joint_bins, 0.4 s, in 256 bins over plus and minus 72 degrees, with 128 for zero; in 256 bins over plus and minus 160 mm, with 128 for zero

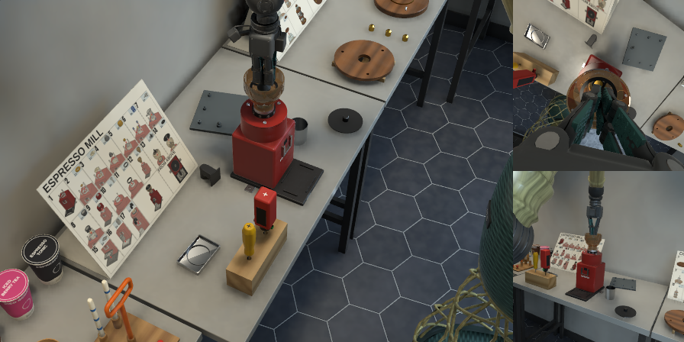R joints 151 15 8 101 -21 -53 16, 744 -274 346, 1 0 -100, -5 -100 0, 6. Torso joints 641. Base. Camera 485 972 1452, 14 -64 -75, -98 -21 0

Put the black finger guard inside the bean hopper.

127 128 128 129 128 130 128 0 128 128 128 128
